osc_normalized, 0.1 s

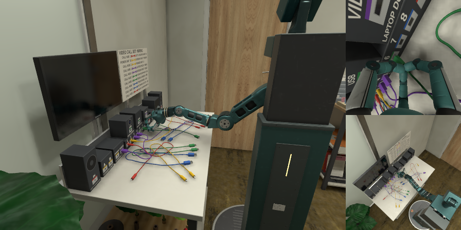R 149 698 30, -6 66 -75, -6 -75 -65, 0, tips 0 -5 134, 9 5 137, -9 5 137. Base. Camera -894 286 535, 91 22 -35, 23 -97 -1

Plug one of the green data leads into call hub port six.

[0.002, 0.017, 0.003, 0.000, 0.000, 0.000, 0.92, 0.000, 0.000, 0.000, 0.000, 0.000, 0.000, 0.000, 0.000, 0.000, 0.000, 0.000, 0.000]
